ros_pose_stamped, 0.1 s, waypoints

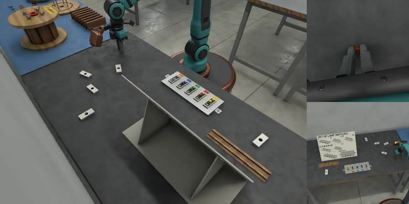R 623 -50 19, 0 0 -100, -12 99 0, 12. Base. Camera 987 883 636, -35 -57 -74, -84 54 -1
pose: {position: {x: 0.6228, y: -0.0500, z: 0.0187}, orientation: {x: 0.059, y: -0.998, z: 0.000, w: 0.002}}
gripper: {position: 0.0115}
base: {forward: 0.0000, left: 0.0000, turn_left: 0.000}

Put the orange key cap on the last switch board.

pose: {position: {x: 0.6201, y: -0.0401, z: 0.0505}, orientation: {x: 0.059, y: -0.998, z: 0.000, w: 0.001}}
gripper: {position: 0.0081}
